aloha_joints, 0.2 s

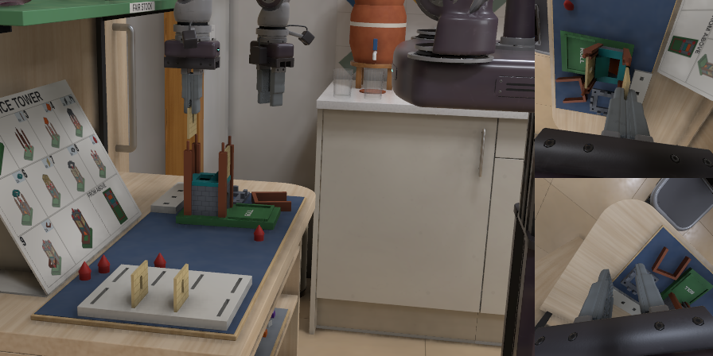R joints 8 13 51 86 0 29 -57, 420 -238 208, 1 0 -100, -76 65 -1, 32. L joints -20 45 17 72 -1 45 -67, 521 23 227, 0 1 -100, 100 4 0, 3. Torso joints 897. Base. Camera 112 1452 467, 18 -95 -25, -98 -19 2
[-0.348, 0.788, 0.298, 1.259, -0.011, 0.794, -1.173, 0.03, 0.134, 0.235, 0.896, 1.495, -0.001, 0.504, -1.001, 0.34, 0.897, 0.000, 0.000, 0.000]

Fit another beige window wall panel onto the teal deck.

[-0.349, 0.794, 0.303, 1.260, -0.012, 0.781, -1.172, 0.00, 0.134, 0.234, 0.896, 1.495, -0.001, 0.504, -1.001, 0.34, 0.897, 0.000, 0.000, 0.000]
